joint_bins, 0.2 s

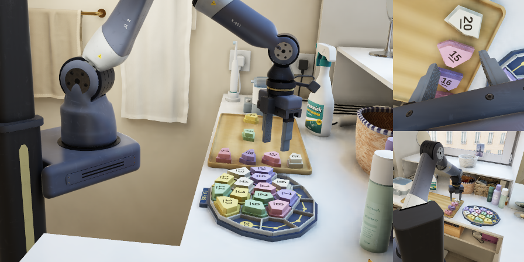R joints 60 40 80 0 60 -41, 307 -420 64, 0 0 -100, -32 -95 0, 61. Torso joints 480. Base. Camera -629 -1000 414, 71 64 -29, 68 -74 4

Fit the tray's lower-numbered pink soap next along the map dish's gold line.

127 133 132 128 118 129 142 128 128 128 128
